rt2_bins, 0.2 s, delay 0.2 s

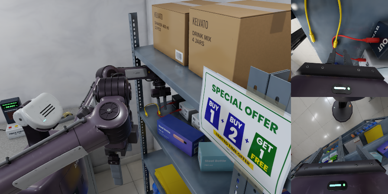R 363 -101 1574, 0 0 -100, 0 100 0, 110. L 411 630 1295, 11 -33 -94, 93 36 -2, 23. Base. Camera 505 -536 2012, -14 87 -48, 99 13 -6

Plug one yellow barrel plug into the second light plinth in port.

0 128 128 128 128 128 128 0 126 128 128 129 128 120 201 128 128 128
